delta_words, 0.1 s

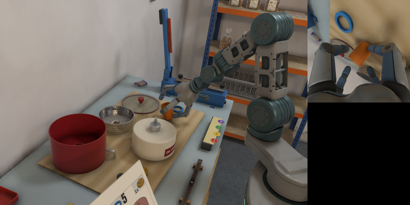R 121 620 1077, -54 78 33, -52 0 -86, 79, tips 0 -49 157, 49 0 158, 0 49 157, -49 0 157. Base. Camera 695, 4 49 87, 100 -9 0

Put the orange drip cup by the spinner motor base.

R right 1 down 8 near 1 tipaway 0 open 1t500500500i501500499m500500500r500500500 B500500500
